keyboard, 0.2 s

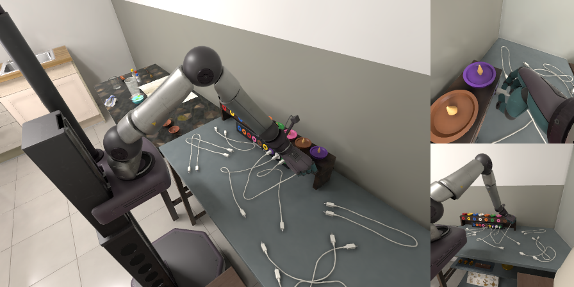R 267 699 608, 36 90 24, 55 0 -83, 2, tips 17 35 106, 18 58 108, 7 45 62, -10 43 56, -22 42 51. Base. Camera 801, -9 65 75, 99 13 0

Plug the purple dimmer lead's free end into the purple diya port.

> d4 w2 e1 x2
